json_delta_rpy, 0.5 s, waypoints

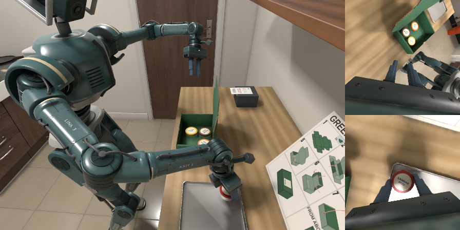R 606 -230 808, 23 13 -96, 54 -84 1, 57. L 456 267 1013, 2 -48 -88, -74 -59 31, 26. Base. Camera 522 -664 1417, -17 80 -57, 98 16 -6

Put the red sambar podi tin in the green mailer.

{"right": {"position": {"x": -4.2, "y": 0.1, "z": 30.0}, "rotation": {"roll": 0.0, "pitch": -0.1, "yaw": 0.0}, "grip": 0.46}, "left": {"position": {"x": 0.0, "y": -0.1, "z": -0.4}}, "base": {"forward": 0.0, "left": 0.1, "turn_left": 0.0}}
